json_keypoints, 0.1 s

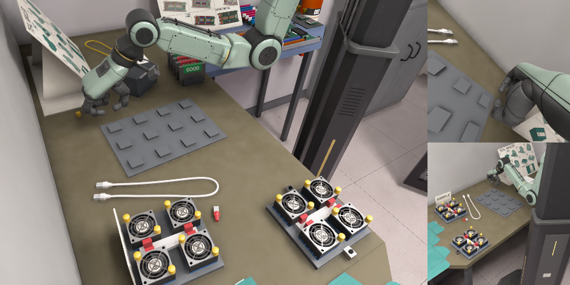R 548 259 67, 10 -19 -98, 78 63 -4, 8, tips 22 37 129, 23 76 131, 8 52 89, -13 48 79. Base. Camera 166 867 594, 9 -72 -69, -98 -18 5
{"arm": {"points": [535.5, 282.5, 184.0, 536.9, 250.4, 67.6, 558.6, 267.9, 66.3], "thumb": [22.2, 37.0, 128.7], "index": [23.5, 75.8, 130.8], "middle": [8.3, 52.1, 89.3], "ring": [-13.4, 48.2, 79.3]}, "base": [0.0, 0.0, 0.000]}

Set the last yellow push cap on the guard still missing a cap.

{"arm": {"points": [588.3, 269.6, 181.8, 589.7, 236.2, 65.7, 613.8, 251.2, 65.1], "thumb": [22.3, 36.9, 128.7], "index": [23.4, 75.7, 130.8], "middle": [8.3, 52.2, 89.5], "ring": [-13.4, 48.8, 78.7]}}
